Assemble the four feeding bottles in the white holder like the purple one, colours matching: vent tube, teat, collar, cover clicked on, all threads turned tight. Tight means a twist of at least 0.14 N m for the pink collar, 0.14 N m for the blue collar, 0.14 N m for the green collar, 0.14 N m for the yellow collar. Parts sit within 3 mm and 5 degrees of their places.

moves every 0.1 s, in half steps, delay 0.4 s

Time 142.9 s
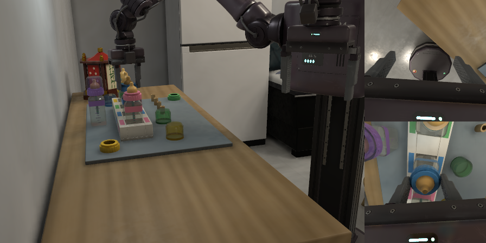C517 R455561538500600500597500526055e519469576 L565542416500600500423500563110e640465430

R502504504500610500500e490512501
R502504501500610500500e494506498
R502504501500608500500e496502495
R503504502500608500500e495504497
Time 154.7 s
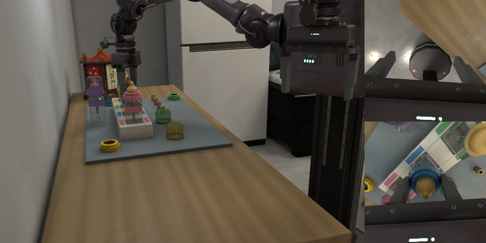C517 R455564538500600500540500592066e514479582 L565542416500600500423500563110e640465430

R503496499499438502500
R503498499499418502500
R503498502500414500500e506476480
R503498502500416500500
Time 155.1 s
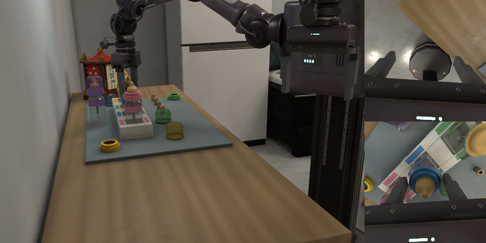C517 R455564538500600500526500597066e514478582 L565542416500600500423500563110e640465430

R504498501500418500500
R504498501500444500500
R502498501500478500500
R502498501
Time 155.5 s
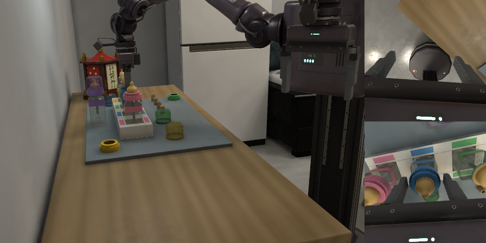C517 R455564538500600500470500595066e516474579 L565542416500600500423500563110e640465430

hold
R504496501500500500485
hold
hold
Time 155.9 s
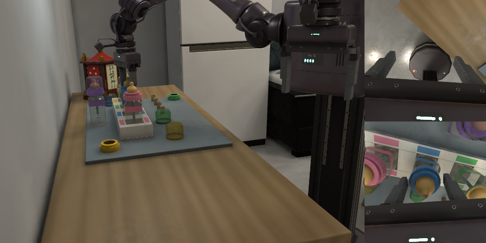C517 R455564538501600500447500585066e517472578 L565542416500600500423500563110e640465430

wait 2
R502498501499502502493
hold
R502498501500524500500
R502498501500552500500
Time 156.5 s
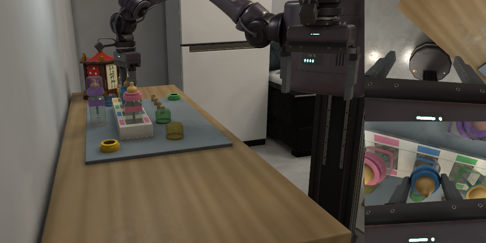C517 R455564538501600500447500585055e517472578 L565542416500600500423500563110e640465430

R502498501500566500500
R502498501500568500500e492514502
R502498501500558500504
R504498501500546500500
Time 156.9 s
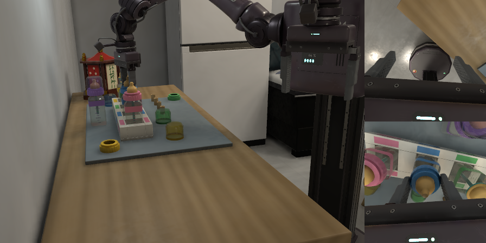C517 R455564538501600500464500593055e516474580 L565542416500600500423500563110e640465430

R504498501500532500500
R504498501500522500500
hold
R502498501
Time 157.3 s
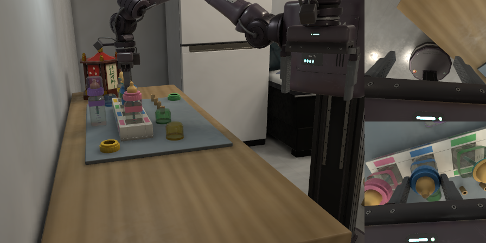C517 R455564538500600500500500600056e515477581 L565542416500600500423500563110e640465430

R502498501500502500500
hold
hold
hold
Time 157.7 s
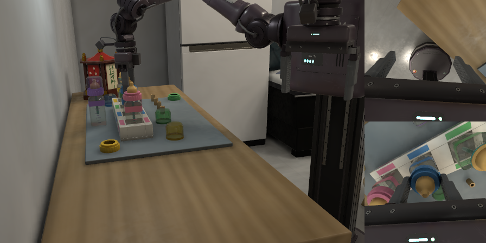C517 R455564538501600500513500599055e515477581 L565542416500600500423500563110e640465430

R502498501500502500511
hold
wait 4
R504498501499488502500
R504498501499454502500
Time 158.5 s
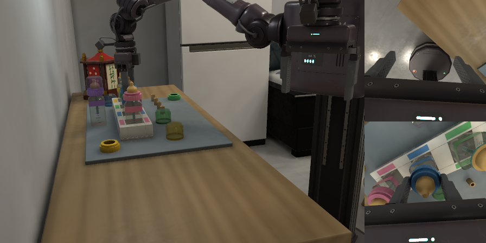C517 R455564538501600500513500599063e515477581 L565542416500600500423500563110e640465430

R504498501500442500500
R504498501500464500500
R503498499
hold
